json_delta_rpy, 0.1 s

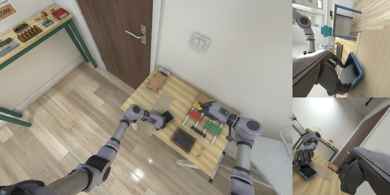R 530 -187 172, 22 52 -83, 32 76 56, 0, tips 21 44 80, 20 46 124, 5 43 75, -11 40 66, -27 38 60. L 461 -11 26, 57 -42 -71, 53 84 -8, 32, tips 13 -15 124, 23 -78 126, 5 -45 63, -12 -43 56, -28 -40 51. Base. Head 18 65. Camera 218 19 846, 40 13 -91, 31 -95 0

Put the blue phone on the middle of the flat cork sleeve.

{"left": {"position": {"x": -4.5, "y": 8.6, "z": 2.6}, "rotation": {"roll": -0.1, "pitch": 0.2, "yaw": 2.9}, "grip": 0.17}}
